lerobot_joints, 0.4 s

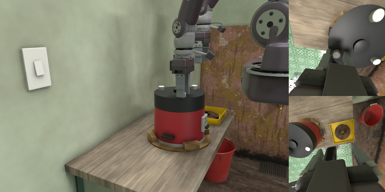R joints 5 1 25 115 0 40 -6, 361 -217 299, 0 0 -100, 0 -100 0, 94. L joints -22 6 40 109 0 24 24, 339 73 210, 0 0 -100, 2 -100 0, 42. Torso joints 820. Base. Camera 59 804 402, 50 -83 -25, -86 -51 -3
{"right_j1.pos": 5.4, "right_j2.pos": 1.1, "right_j3.pos": 24.7, "right_j4.pos": 114.6, "right_j5.pos": 0.3, "right_j6.pos": 39.6, "right_j7.pos": -5.9, "right_grip.pos": 100, "left_j1.pos": -22.5, "left_j2.pos": 6.3, "left_j3.pos": 40.3, "left_j4.pos": 108.9, "left_j5.pos": -0.1, "left_j6.pos": 24.3, "left_j7.pos": 23.9, "left_grip.pos": 45, "t1.pos": 820.3, "forward.pos": 0.0, "left.pos": 0.0, "turn_left.pos": 0.0}

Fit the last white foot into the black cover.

{"right_j1.pos": 5.4, "right_j2.pos": 1.1, "right_j3.pos": 24.7, "right_j4.pos": 114.7, "right_j5.pos": 0.3, "right_j6.pos": 39.6, "right_j7.pos": -5.8, "right_grip.pos": 100, "left_j1.pos": -20.7, "left_j2.pos": 2.4, "left_j3.pos": 37.5, "left_j4.pos": 110.6, "left_j5.pos": 0.0, "left_j6.pos": 29.3, "left_j7.pos": 22.0, "left_grip.pos": 54, "t1.pos": 820.2, "forward.pos": -0.1, "left.pos": 0.1, "turn_left.pos": 0.0}
